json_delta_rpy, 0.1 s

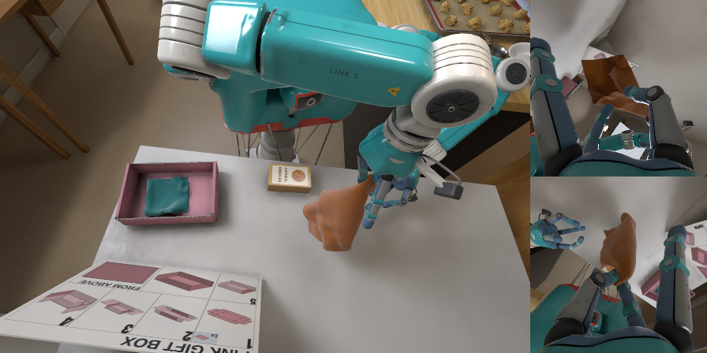R 444 17 1099, 0 0 -100, -36 -93 0, 0, tips 0 -4 124, 83 0 119, 0 4 127, -75 0 122. L 422 144 909, 50 -86 -5, 87 50 0, 25, tips 0 19 123, 96 0 109, 0 -20 123, -93 0 111. Base. Camera 606 -216 1488, -45 13 -88, 19 98 5

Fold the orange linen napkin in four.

{"left": {"position": {"x": 2.1, "y": -5.8, "z": -1.7}, "rotation": {"roll": 0.1, "pitch": -0.4, "yaw": -0.6}}}
